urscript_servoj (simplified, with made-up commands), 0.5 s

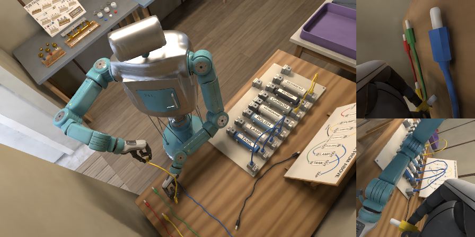R joints 90 30 -73 100 105 -63 -65, 465 0 310, 40 24 -88, -52 85 0, 4, tips 16 33 124, 17 58 125, 6 45 63. L joints 32 16 -53 83 -19 -38 -9, 585 77 30, 75 35 -56, -45 89 -4, 3, tips 16 -35 124, 15 -60 126, 7 -45 63. Torso joints 357. Base. Camera 703 328 1147, -45 -21 -87, -8 98 -20
right: servoj([1.5732, 0.5307, -1.2816, 1.7385, 1.8264, -1.0921, -1.1305])
right: rq_move(245)
right: set_thumb([0.016, 0.033, 0.124])
right: set_index([0.017, 0.058, 0.125])
right: set_middle([0.006, 0.045, 0.063])
left: servoj([0.5549, 0.2713, -0.9274, 1.4521, -0.3290, -0.6645, -0.1640])
left: rq_move(248)
left: set_thumb([0.016, -0.035, 0.124])
left: set_index([0.015, -0.060, 0.126])
left: set_middle([0.007, -0.045, 0.063])
set_torso([0.357])
set_base([0.000, 0.000, 0.0000])

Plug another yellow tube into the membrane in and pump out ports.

right: rq_move(255)
right: set_thumb([0.018, 0.049, 0.119])
right: set_index([0.018, 0.044, 0.120])
right: set_middle([0.006, 0.045, 0.062])
left: servoj([0.6914, 0.3318, -0.9661, 1.4712, 0.1671, -0.7724, -0.2736])
left: rq_move(228)
left: set_thumb([0.016, -0.029, 0.125])
left: set_index([0.014, -0.065, 0.126])
left: set_middle([0.007, -0.045, 0.065])
set_base([0.000, 0.000, 0.0001])
